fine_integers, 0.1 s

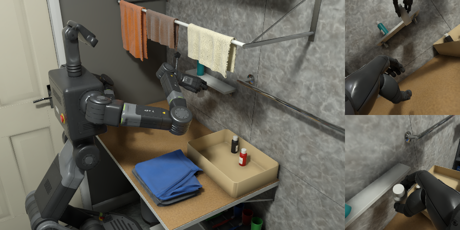R 588 -116 1147, 70 37 -61, 47 -89 0, 33, tips 15 20 124, 24 68 125, 6 69 125, -10 43 56, -22 42 51. L 388 52 926, 66 -11 -74, -73 13 -67, 50, tips 15 -14 124, 21 -79 125, 4 -80 125, -13 -80 122, -27 -82 109. Base. Camera -346 -1392 1806, 46 76 -46, 85 -52 -1
58780,-11643,114733,-25703,-6346,-12576,3315,1544,2021,12424,2382,6757,12537,572,6914,12519,-983,4289,5582,-2198,4199,5065,38821,5184,92591,-16563,19609,-7486,5039,1479,-1405,12396,2099,-7922,12537,419,-7967,12501,-1277,-8026,12154,-2743,-8189,10930,0,0,0

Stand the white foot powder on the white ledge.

59472,-8927,118618,-25436,-6512,-12738,1817,1722,4067,11928,2246,5768,12259,556,5847,12143,-992,4246,5589,-2133,4124,5127,38809,5192,92620,-16568,19609,-7510,5049,1550,-1352,12437,2108,-7976,12554,416,-7954,12497,-1273,-8030,12150,-2737,-8207,10927,1,9,0
